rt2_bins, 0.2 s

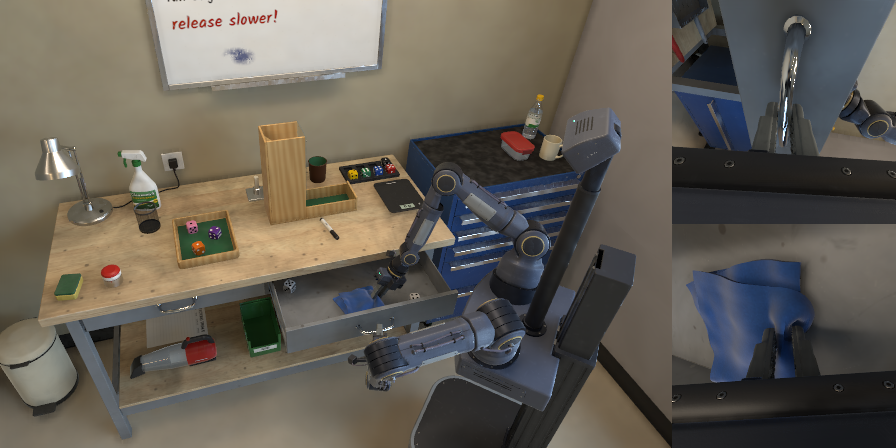R 506 -22 31, 35 32 -88, -61 -63 -48, 16. L 423 134 50, 39 -91 -14, 8 -12 99, 12. Base. Camera 52 1204 1435, 36 -69 -63, -88 -48 3

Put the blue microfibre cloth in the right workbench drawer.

0 129 128 128 128 128 128 161 128 128 128 128 128 128 255 128 128 128
